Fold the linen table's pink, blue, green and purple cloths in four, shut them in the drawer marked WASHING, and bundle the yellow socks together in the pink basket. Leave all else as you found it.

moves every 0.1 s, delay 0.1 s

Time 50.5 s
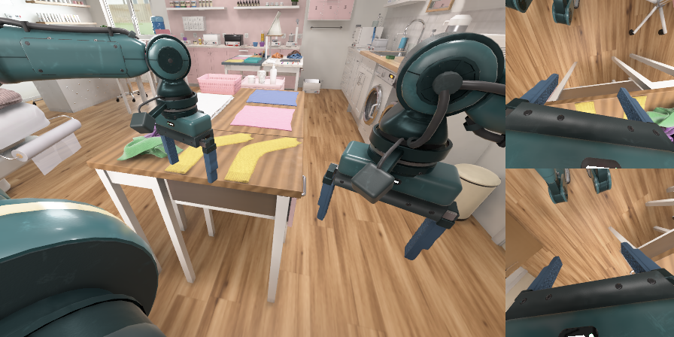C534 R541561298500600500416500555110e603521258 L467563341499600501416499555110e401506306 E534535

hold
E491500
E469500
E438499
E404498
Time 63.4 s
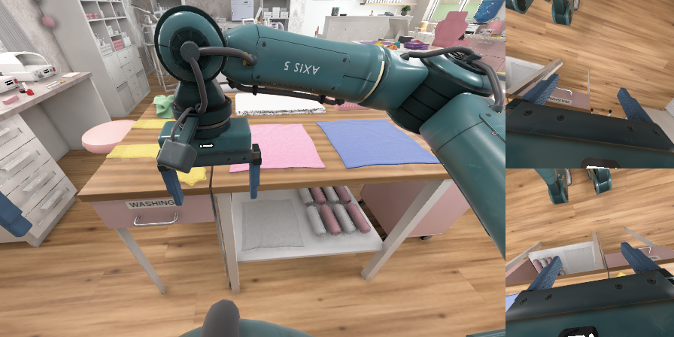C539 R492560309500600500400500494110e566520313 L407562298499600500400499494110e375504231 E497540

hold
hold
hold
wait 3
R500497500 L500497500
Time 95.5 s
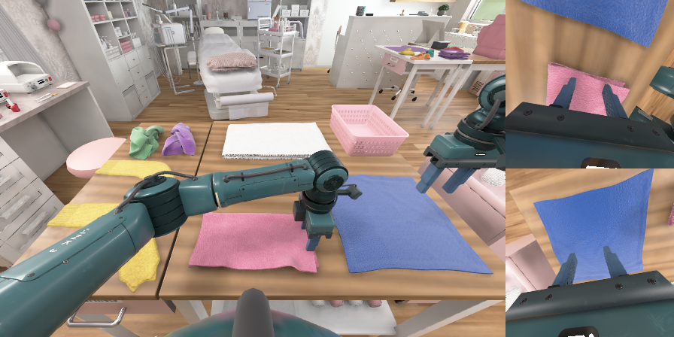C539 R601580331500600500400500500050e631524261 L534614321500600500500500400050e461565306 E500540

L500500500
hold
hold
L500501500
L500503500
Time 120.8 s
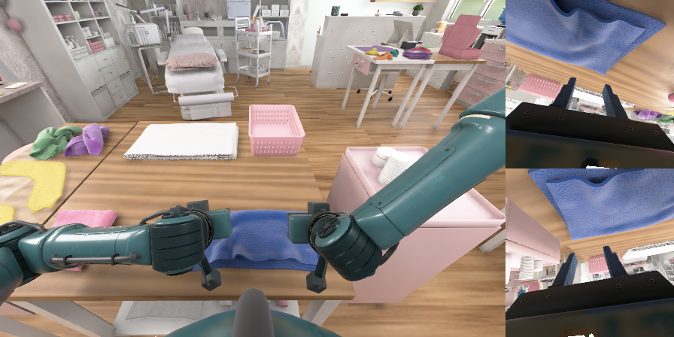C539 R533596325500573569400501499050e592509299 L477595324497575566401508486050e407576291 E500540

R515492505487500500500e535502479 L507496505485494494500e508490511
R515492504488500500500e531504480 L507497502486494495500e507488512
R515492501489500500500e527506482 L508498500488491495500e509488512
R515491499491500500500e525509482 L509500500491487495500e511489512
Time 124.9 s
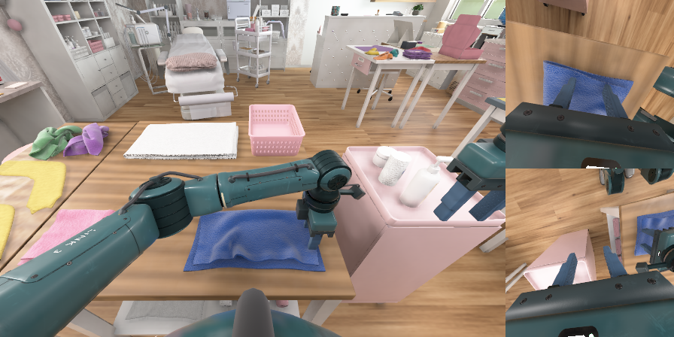C539 R586567303500600500400500499050e635528248 L536614323500600500497500400050e463564305 E500540

L500501500
L500502500
L500504500
L500504500
L500504500
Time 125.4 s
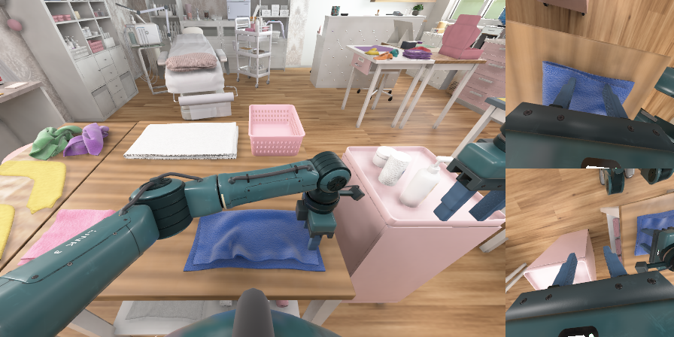C539 R586567303500600500400500499050e635528248 L536615323500600501497501400050e463565305 E500540

L500504500
hold
L500503500
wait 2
L500503500499500500490
L500503500499500500490
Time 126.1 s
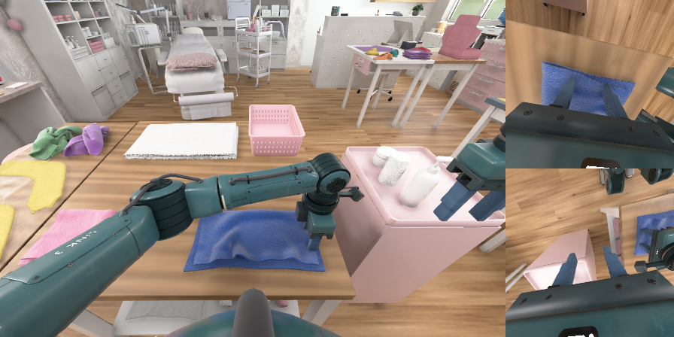C539 R586567303500600500400500499050e635528248 L536616323500600501497501400050e463565305 E500540

L500504500500500500490
L500504500500500500490
L500503500500500500490
L499503499499500500490
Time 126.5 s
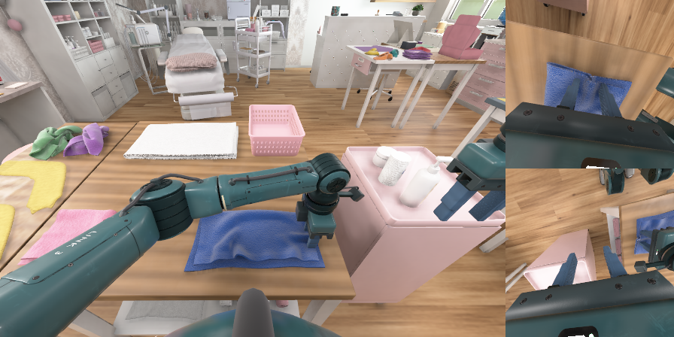C539 R586567303500600500400500499050e635528248 L537616323500600501497501400031e463565305 E500540

L499504499499500500490
L500504500500500501490
L500503500500500501490
L500504500499500500490
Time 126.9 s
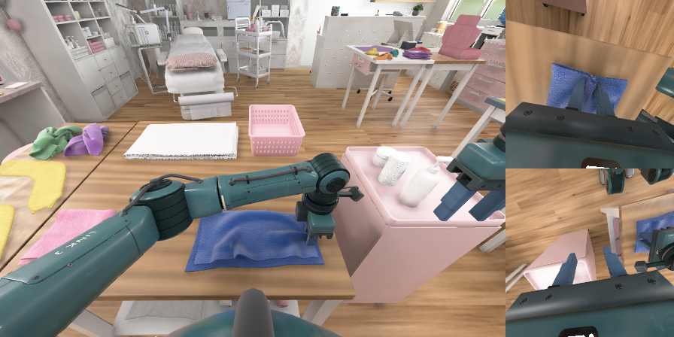C539 R586567303500600500400500499050e635529248 L537616323500600501497501400017e464565305 E500540

L499504500499500500493
L499503500500500500494
L499504500500500500495
L499504500500500500495
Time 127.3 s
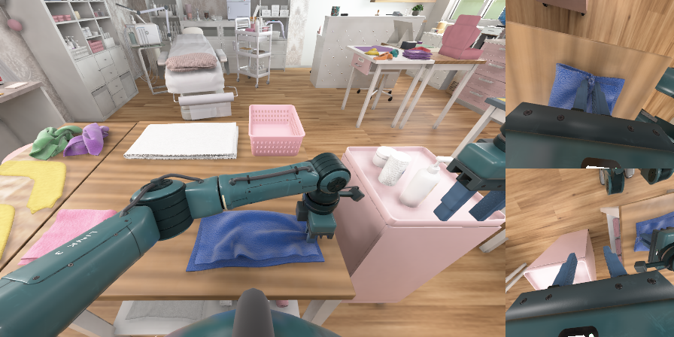C539 R586567303500600500400500499050e635528248 L537616323500600501497501400010e463565305 E500540

L499503500500500501495
hold
L499504500
hold
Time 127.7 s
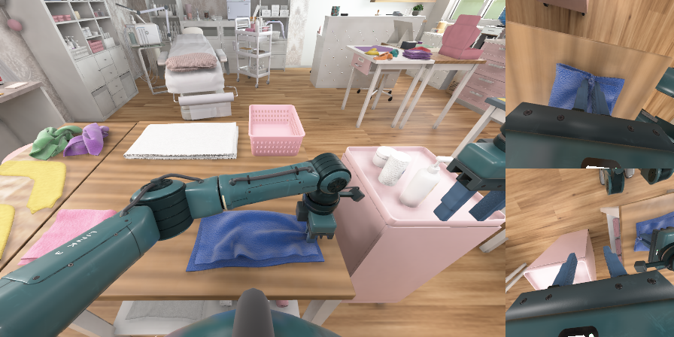C539 R586567303500600500400500499050e635528248 L537616323500600501497501400009e464565305 E500540

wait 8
L496497500499499498500
L493490500499498496500
L490482501499498494500
L487475501499498493500
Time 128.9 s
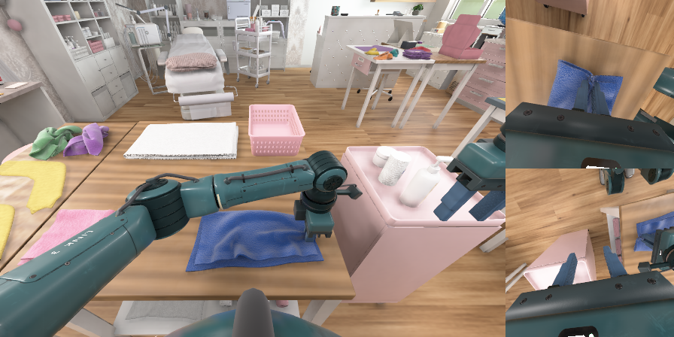C539 R586567303500600500400500499050e635528248 L535613323504600500499500400009e458566306 E500540

L483475501499498490500
L481477500499498488500
L479480500500499486500
L479481501500500485500e457506496
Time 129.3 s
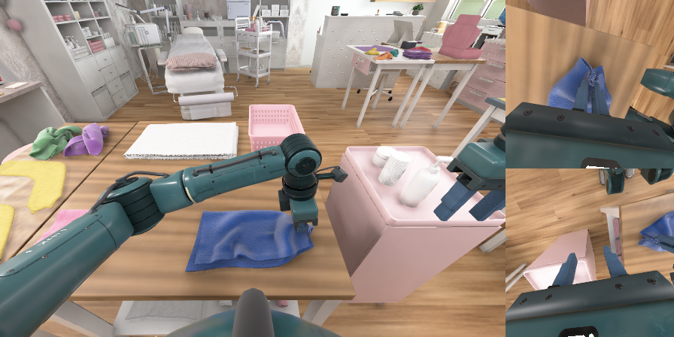C539 R586567303500600500400500499050e635528248 L528603323520598500501500400009e443567306 E500540

L478484501499500484500
L478487500499500484500
L478492500500499484500
L479495500500499484500
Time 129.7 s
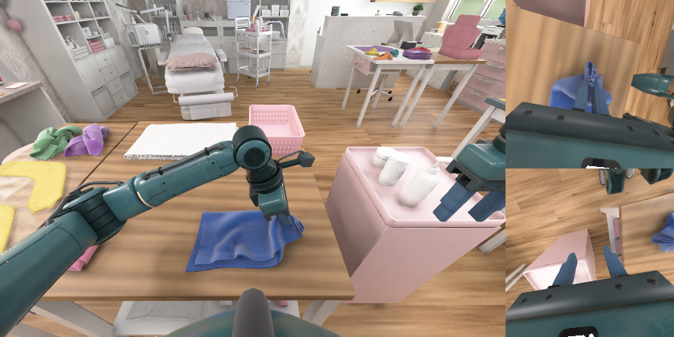C539 R586567303500600500400500499050e635529248 L518597322542591500501499400009e425573301 E500540

L479498500500500484500
L480500500500500483500
L481500500500500483500
L481499500500500483500
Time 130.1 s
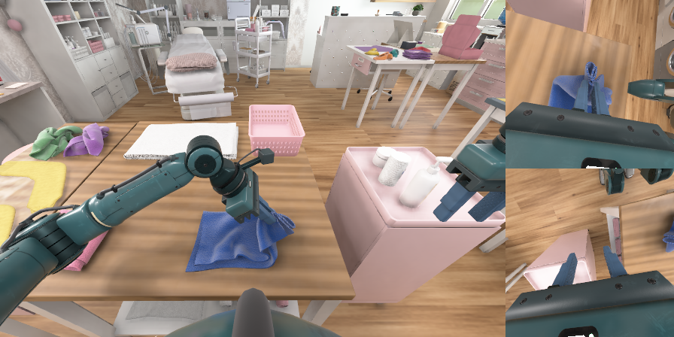C539 R586567303500600500400500499050e635529248 L510596322563578500501499400009e409580290 E500540

L481499500500500484500
L481500501500499484500
L480500501500499483500e476508470
L479501500500500483500
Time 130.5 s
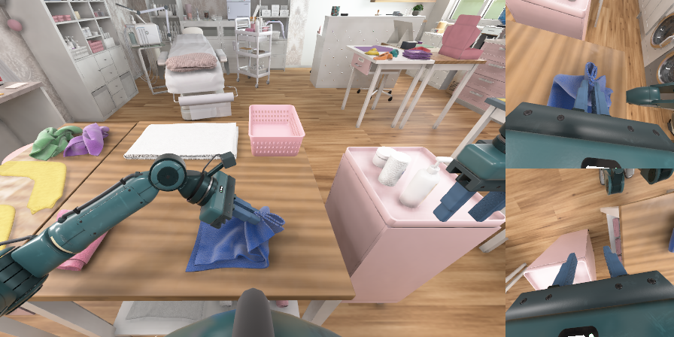C539 R586567303500600500400500499050e635529248 L502596322580560500501500400009e398584277 E500540

L478503500500500484500
L477506500500500484500
L477508500500500483500
L477509500500500483500
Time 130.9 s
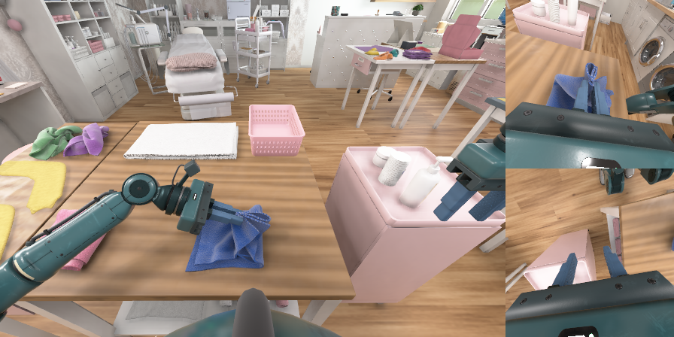C539 R586567303500600500400500499050e635529248 L492597322592539500500500400009e392588264 E500540

L477510501500499484500
L478510501500499485500
L483508500500500487500
L489505500500500491500
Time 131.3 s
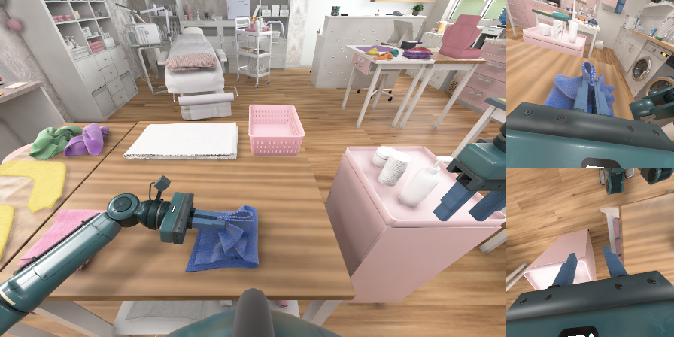C539 R586567303500600500400500499050e635529248 L482601322599517501501499400009e393594254 E500540

L495502500500500495500
hold
hold
hold
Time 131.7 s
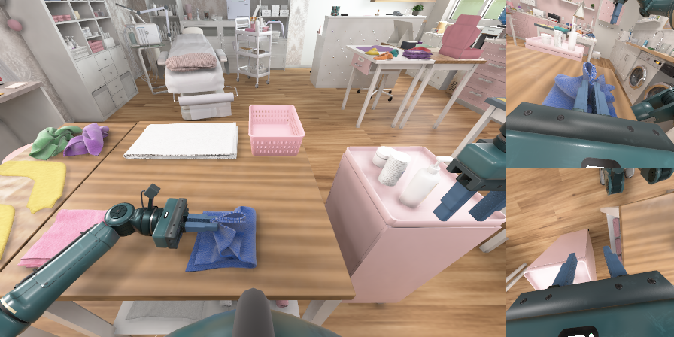C539 R586567303500600500400500499050e635529248 L481602322599510501501499400009e394595253 E500540

hold
L492497500500500502540
L484494500500500505540
L479490500501501509540
L479489499501501512537
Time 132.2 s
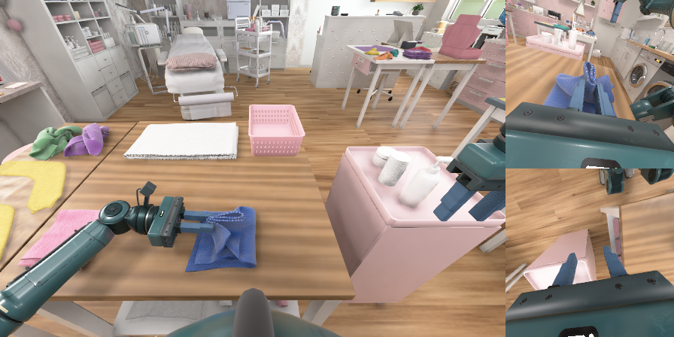C539 R586567303500600500400500499050e635529248 L476600322599515501501499400028e390590253 E500540

L482489499500500514500
L486489500500500514500
L490490500500500514500
L492491500500500514500
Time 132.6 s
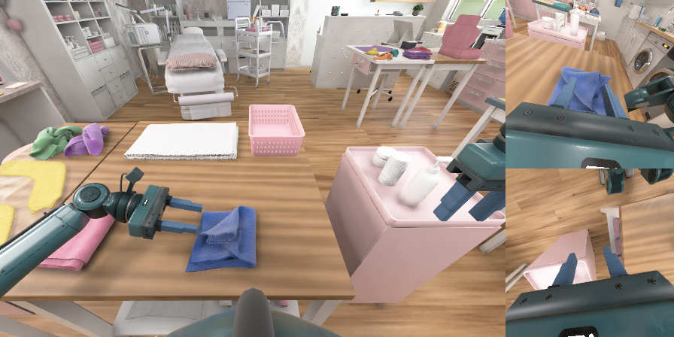C539 R586567303500600500400500499050e635528248 L469596322594535501501500400054e382581255 E500540

L494493499500501515500
L495494499500501514500
L497496500500500511500
L499498500500500508500
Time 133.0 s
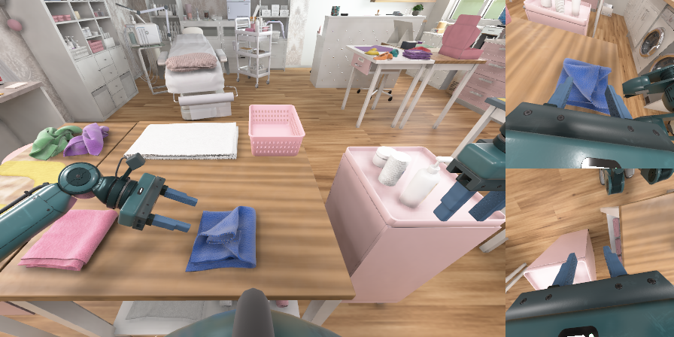C539 R586567303500600500400500499050e635528248 L466593322585553500500500400060e380574258 E500540

L500499500500500504500
hold
hold
R493504506502497500460 L498500500500500500500
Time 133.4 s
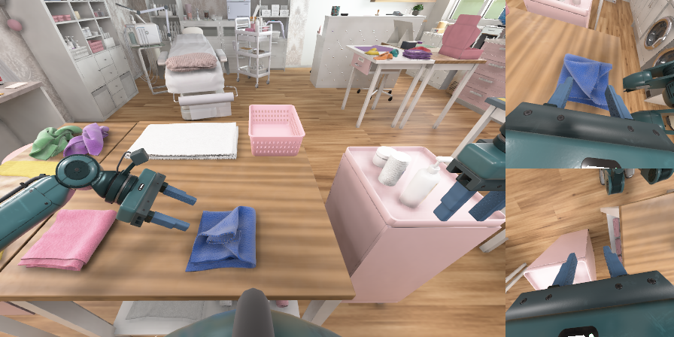C539 R586567303500600500400500499050e635528248 L466592322582558500501500400060e380573259 E500540

R484508513503493501460 L497499500
R476512520504489501460 L495499501500500501500
R470514526506487502460 L494498501
R468515527507485502500e489482526 L493498501500500501500
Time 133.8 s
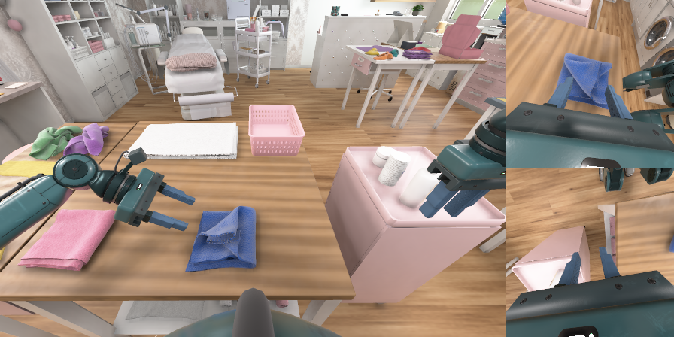C539 R578571309499600504401500488026e632523256 L464592322581558500501500400060e379572259 E500540

R467515525507484502500e488484526 L493498500
R467515524507485502500e487488527 L493497500500500501500
R467515522507485503500e488492525 L494498500
R468515519507485503500 L494498500500500501500
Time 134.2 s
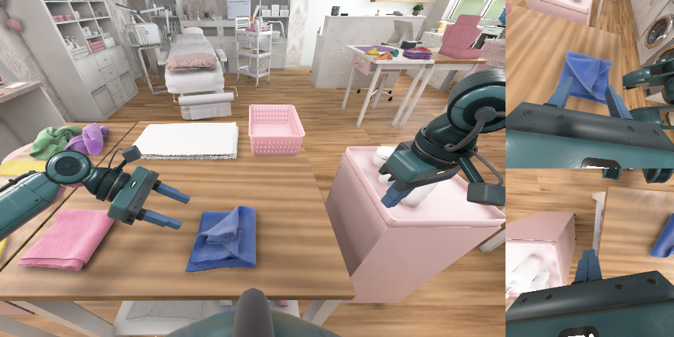C539 R564578319494599513406499466000e626517268 L461591322580559501501500400060e378571258 E500540

R469514515507485503500 L493498500
R469514511507485503500 L493497500500500501500
R469514507508485503500 L493498500
R469513504509487506500 L493498500500500501500
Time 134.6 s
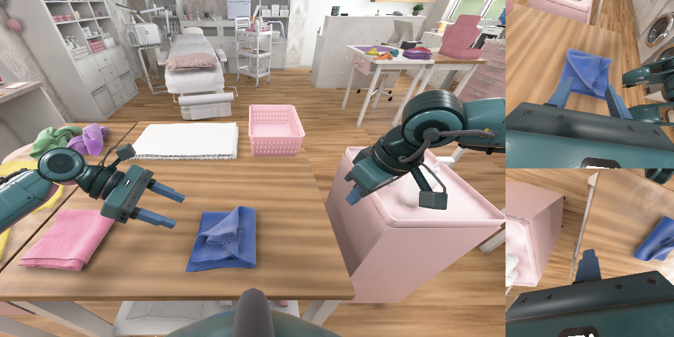C539 R551584325486597520416499446000e621518277 L459590322580560501501500400060e377569257 E500540

R471513503509489509500e497506507 L493498500
R473513502509489510500 L494497501500500501500
R473512502509490510500 L494498501
R473512502509490510500 L493498501500500501500
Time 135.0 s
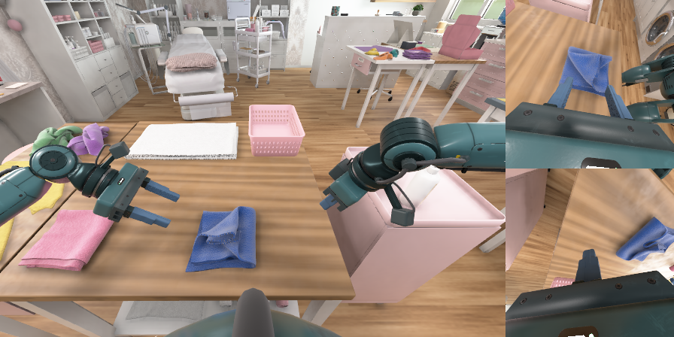C539 R538590326470591528427497432000e620521280 L456589322579561500501500400060e376568257 E500540

R473511501509490510500 L493498500
R473511501509490509500 L493497500500500501500
R473512501509489509500 L493498500
R472512501509489510500 L493498501500500501500
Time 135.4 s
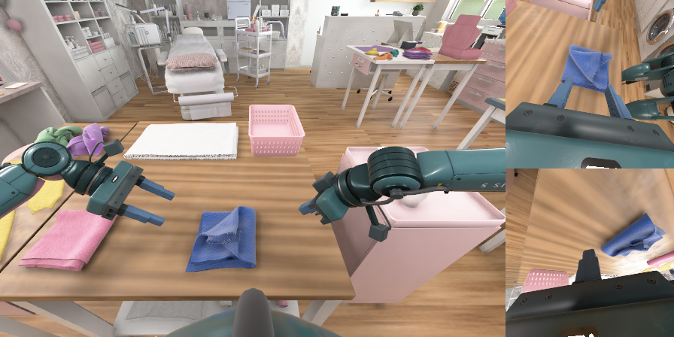C539 R526595326454582534438497422000e619527284 L453588322578562501501500400060e375566256 E500540

R470513501509490510500 L494498500
R468514500508491510500 L494497500500500501500
R466515500508491510500 L493498500
R463516497507494510500 L493498501500500501500
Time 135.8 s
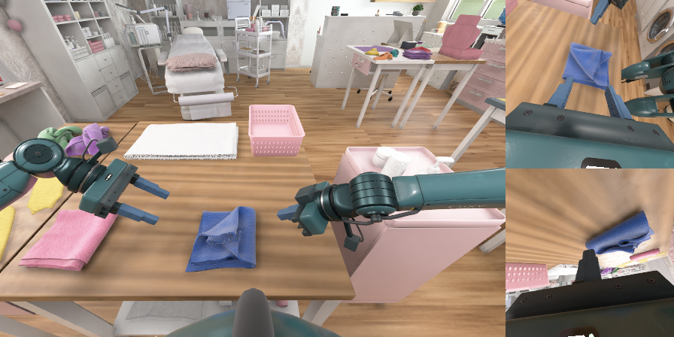C539 R513600326437569535451499413000e615538289 L450587322577563500501500400060e374565255 E500540

R462516495506498509500 L494499500
R470513495504501507500 L495498500
R479509496503501505500 L497499500
R490504498
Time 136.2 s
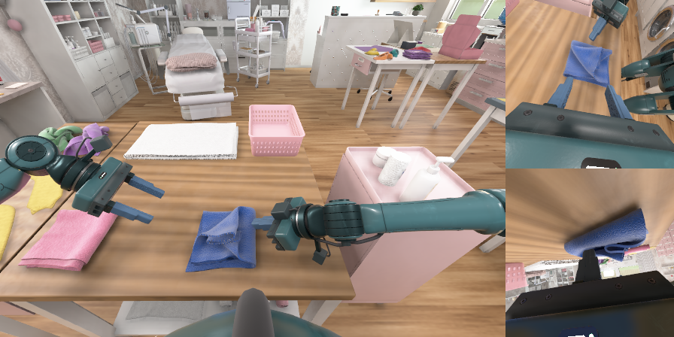C539 R499606324428559537454500411000e610555292 L447586322577564500501500400060e374564254 E500540

L500500500
R500500500
L500500500500500501500
hold
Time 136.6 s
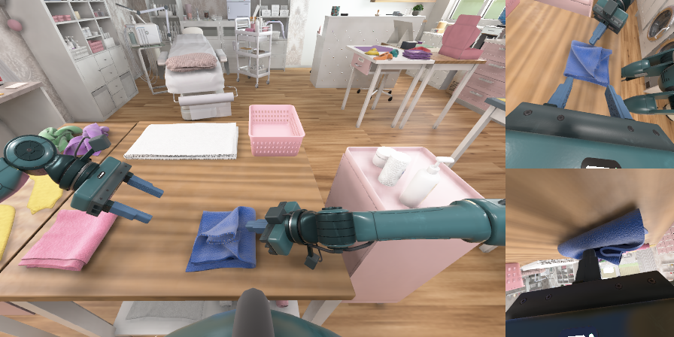C539 R497607324427557538454500411000e609556292 L447586322577564500501500400060e374564255 E500540

hold
R496501501500498500500
R491501502500495499500
R486501503499493498500
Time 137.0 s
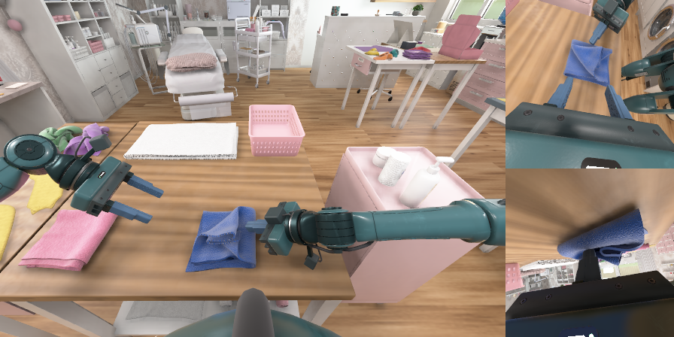C539 R496607324427557537455500410000e607555294 L447586322576565500501500400060e374564255 E500540

R483501502499491498500
R482502502499490498500
R483502502499490498500
R486501502499492498500
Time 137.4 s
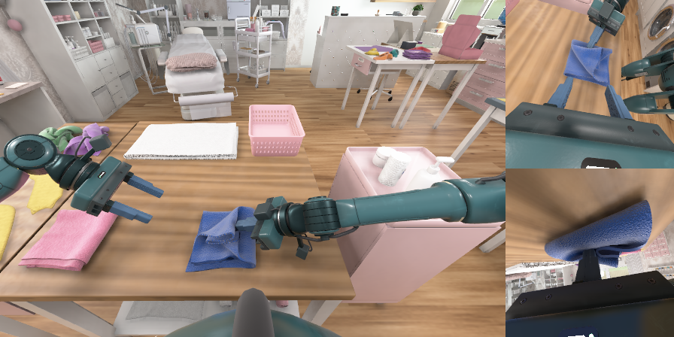C539 R489608325424560526468500405000e599546302 L447586322576565500501500400060e374564255 E500540

R490500502500495498500
R495500501500497499500
hold
hold
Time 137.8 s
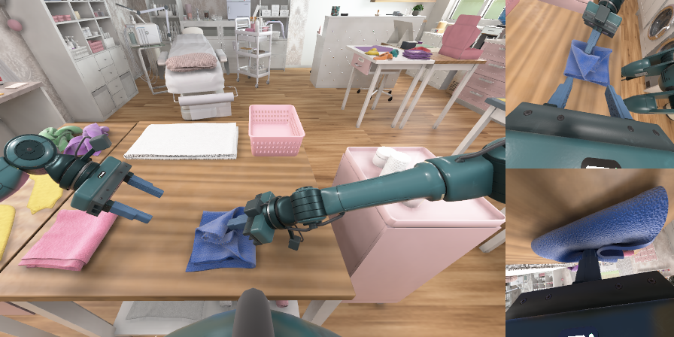C539 R485608325424562520475500403000e594542304 L447586322576565500501500400060e374564255 E500540

R498500498500497499540
R496500497500494499540
R492499497500492499540
R490499497499491499540
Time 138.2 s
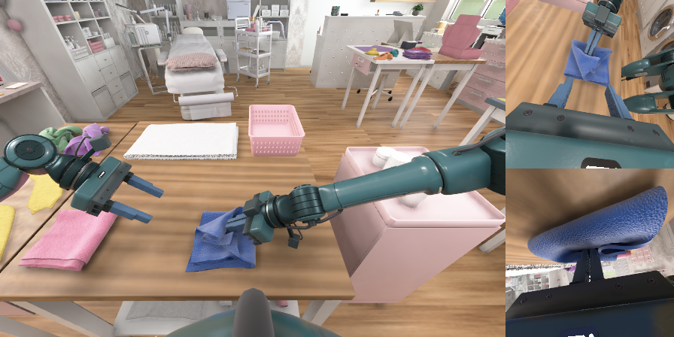C539 R484608324423562516480500402013e590535307 L447586322576565500501500400060e374564255 E500540

R489499497499492498540
R489500497500493498540
R490500497500495498540
R490499498500496499540
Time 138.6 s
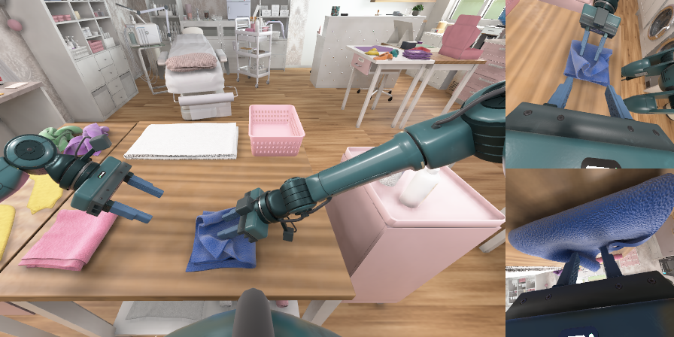C539 R480608323424564507491500400049e578524309 L447586322576565500501500400060e374564255 E500540

R489499498500496499540
R489500498500497499540
R489500498500498499539
R490500498500498499500
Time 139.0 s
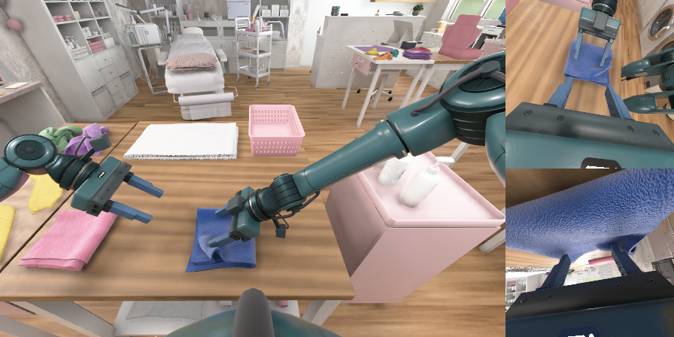C539 R475608322425566503496500400085e570520310 L447586322576565500501500400060e374564255 E500540

R489500499500498499500
R489500499500498499500
R492500499500498499500
R495500499
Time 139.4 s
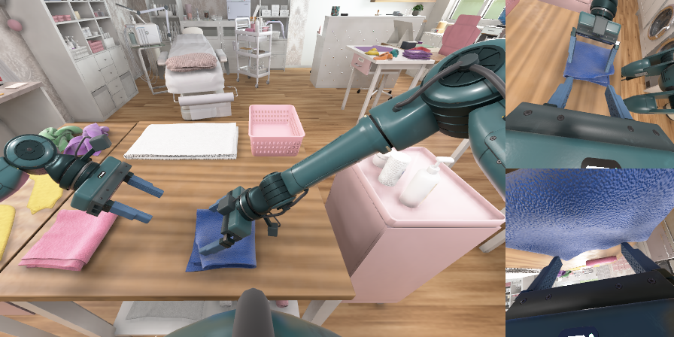C539 R471608321426567501499500400110e563517310 L447586322576565500501500400060e374564255 E500540

R497500500500499500500
hold
hold
hold
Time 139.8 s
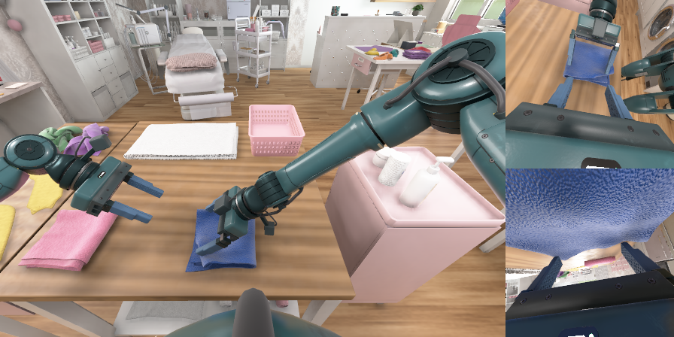C539 R470608321426567500500500400110e561517310 L447586322576565500501500400060e374564255 E500540

hold
R503491499500501498490
R506482498500503496490
R509477498499506494460
R512479498498509492460
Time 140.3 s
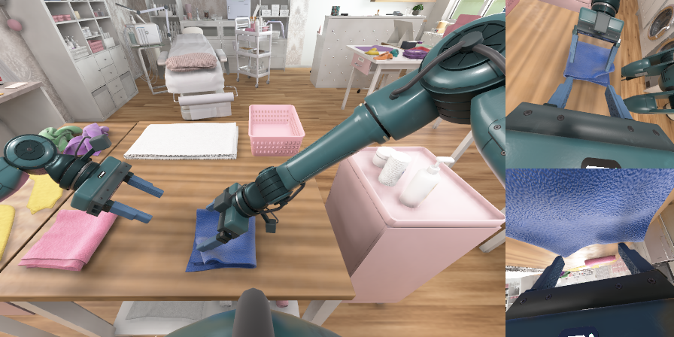C539 R472603321428570502497500400100e560508307 L447586322576565500501500400060e374564255 E500540

R513483498498511491500
R513486498498512491500
R513489498497513491500
R512491498497512492500
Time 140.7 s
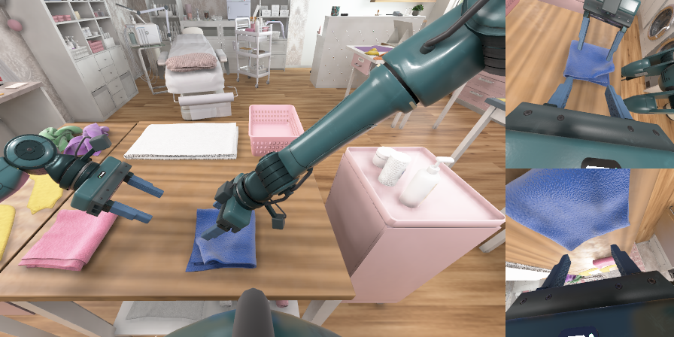C539 R477596320439579511480498402066e555493298 L447586322576565500501500400060e374564255 E500540

R511492498497512492500
R511493499497512491500e462472466
R510496499498511492500e471481473
R509498499498510493500e482489482
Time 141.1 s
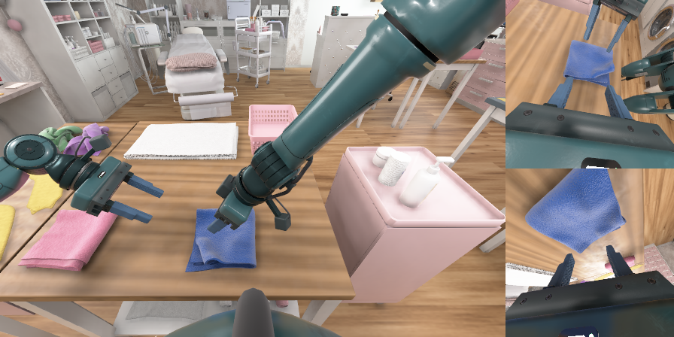C539 R482593320452586517463498407060e542482286 L447586322576565500501500400060e374564255 E500540

R508498500498509494500e487492487
R506499500498508495500e489495490
R504500500498506496500e492497492
R502500500499503498500e496499496
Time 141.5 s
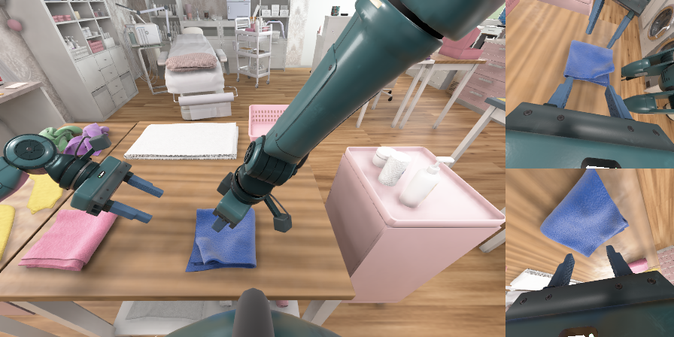C539 R486593320462590521452500412060e537480282 L447586322576565500501500400060e374564255 E500540

hold
hold
hold
B500501500
B500503500
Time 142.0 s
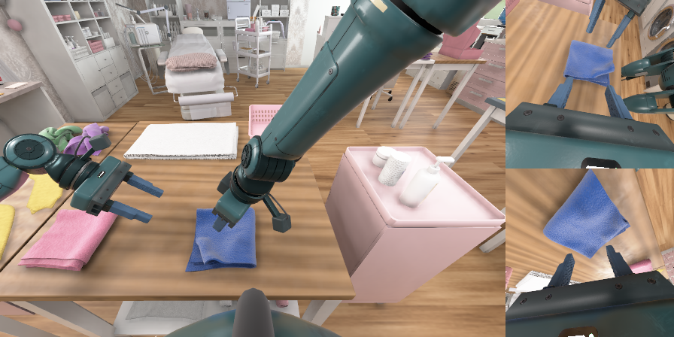C539 R486592320463591521451500413060e537480281 L447586322576565500501500400060e374564255 E500540

B500508500
B499513500
B499518500
L499500500 B499522500
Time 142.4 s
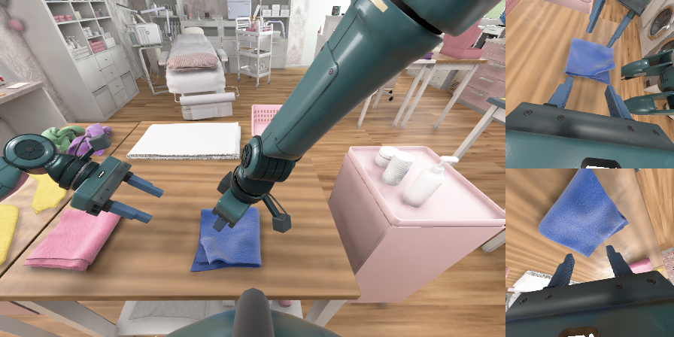C539 R486592320463591521451500413060e537480281 L447586322576565500501500400060e374564255 E500540

B499526500
B499530500
B499532500
B499534500
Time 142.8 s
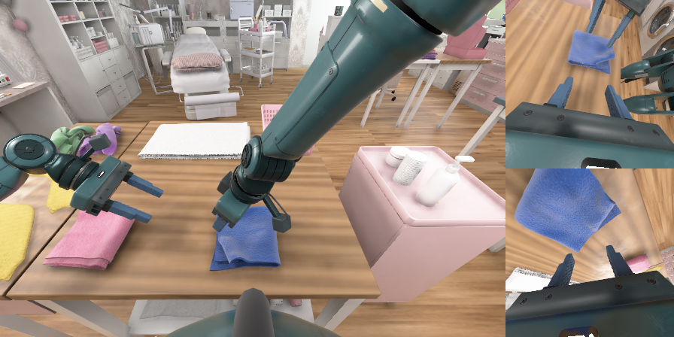C539 R486592320463591521451500413060e537480281 L447586322576565500501500400060e374564255 E500540

B499536500
B499537499
B498538499
B498538500
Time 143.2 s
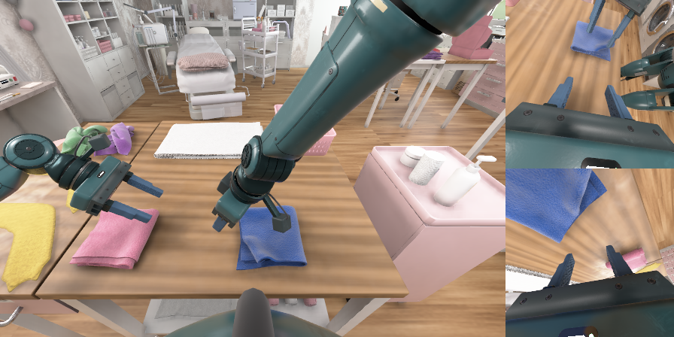C539 R486592320463591521451500413060e537480281 L447586322576565500501500400060e374564255 E500540

B498537500
B499535500
B499532500
B499529500
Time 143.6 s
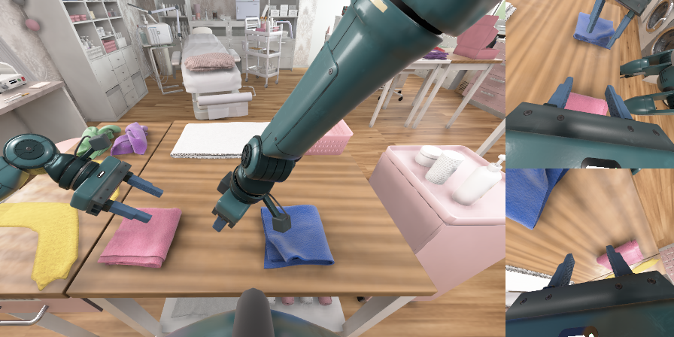C539 R486592320463591521451500413060e537480281 L447586322576565500501500400060e374564255 E500540

B499526500
B499523500
B499518500
B500513500
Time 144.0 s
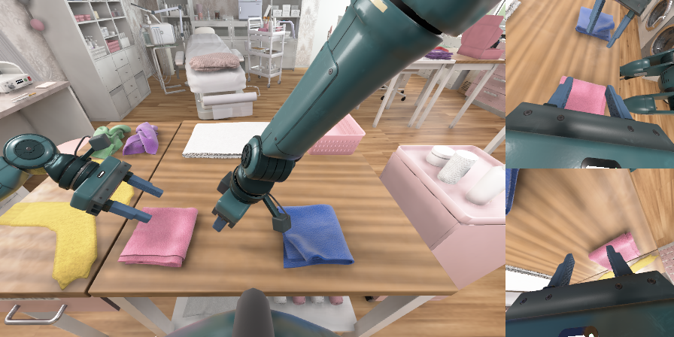C539 R486592320463591521451500413060e537480281 L447586322576565500501500400060e374564255 E500540

B500508500
B500504500
hold
hold
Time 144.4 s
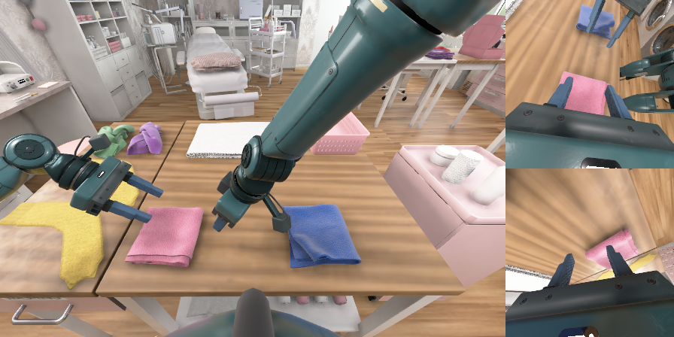C539 R486592320463591521451500413060e537480281 L447586322576565500501500400060e374564255 E500540

hold
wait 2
R498499500500500501500
R493498500501500503500
R487495501501500506500
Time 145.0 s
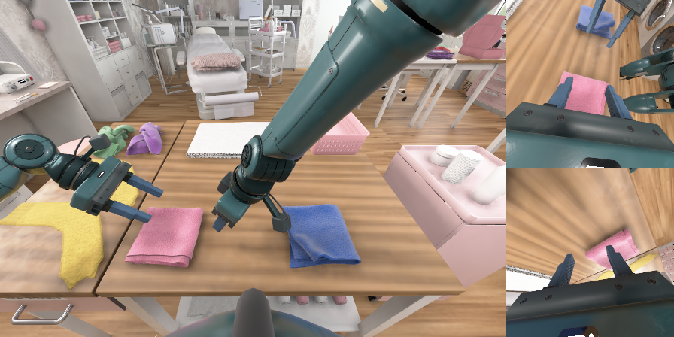C539 R485592320462590521451499413060e538480282 L447586322576565500501500400060e374564255 E500540

R480491501502501509500
R475486503503502513500
R472481506504503515500
R473475510504505517500e532514521
